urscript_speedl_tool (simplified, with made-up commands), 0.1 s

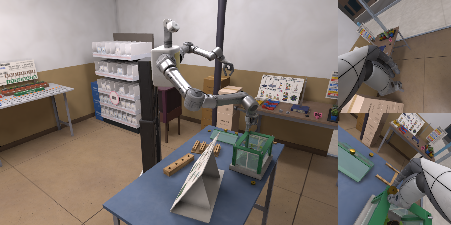R 513 668 1357, -1 100 -1, 56 2 83, 8, tips 16 32 134, 18 67 135, 7 47 73, -11 44 65. L 542 466 2110, 0 100 0, -100 0 2, 18, tips 16 -34 134, 26 -68 135, 7 -68 135, -11 -44 71. Base. Camera 851, -1 37 93, 100 2 0

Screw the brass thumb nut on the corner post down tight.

right: speedl(in_tool([0.002, 0.007, -0.001, -0.03, 0.02, 1.66]), a=5)
right: rq_move(255)
right: set_thumb([0.000, 0.000, 0.000])
right: set_index([0.000, 0.000, 0.000])
right: set_middle([0.000, 0.000, -0.010])
right: set_ring([0.000, 0.005, -0.009])
left: speedl(in_tool([0.000, 0.000, 0.000, 0.00, 0.00, 0.00]), a=5)
left: rq_move(211)
left: set_thumb([0.000, 0.000, 0.000])
left: set_index([0.000, 0.000, 0.000])
left: set_middle([0.000, 0.000, 0.000])
left: set_ring([0.000, 0.000, 0.000])
set_base([0.000, 0.000, 0.00])
